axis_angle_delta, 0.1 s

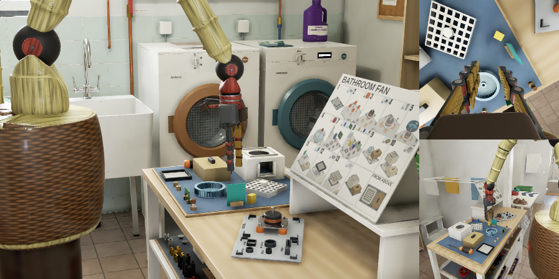R 485 -317 123, 2 -4 -100, -81 -59 1, 38. Base. Camera -640 -1631 616, 60 76 -24, 78 -62 0

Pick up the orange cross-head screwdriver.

position: 1.7 5.3 -0.1; rotation: 0.15 0.03 0.99 6.1
